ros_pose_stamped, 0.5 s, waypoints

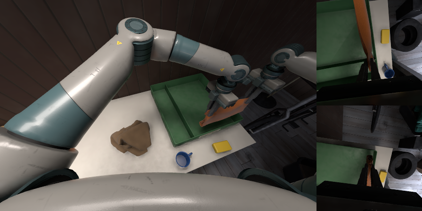R 503 -511 246, -8 -3 -100, -94 -32 9, 11. L 421 -275 245, -8 -3 -100, -95 -31 9, 10. Base. Head 0 54. Camera 128 -5 726, 58 0 -82, 0 -100 0
right_pose: {position: {x: 0.5031, y: -0.5109, z: 0.2462}, orientation: {x: 0.813, y: -0.581, z: -0.023, w: 0.036}}
right_gripper: {position: 0.0110}
left_pose: {position: {x: 0.4205, y: -0.2752, z: 0.2447}, orientation: {x: 0.810, y: -0.584, z: -0.026, w: 0.035}}
left_gripper: {position: 0.0097}
base: {forward: 0.0000, left: 0.0000, turn_left: 0.000}
head: {pan: -0.001, tilt: 0.950}

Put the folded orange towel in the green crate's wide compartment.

right_pose: {position: {x: 0.4864, y: -0.5174, z: 0.1769}, orientation: {x: 0.816, y: -0.577, z: -0.023, w: 0.037}}
right_gripper: {position: 0.0060}
left_pose: {position: {x: 0.4039, y: -0.2805, z: 0.1751}, orientation: {x: 0.813, y: -0.581, z: -0.027, w: 0.035}}
left_gripper: {position: 0.0051}
base: {forward: 0.0001, left: -0.0001, turn_left: 0.000}
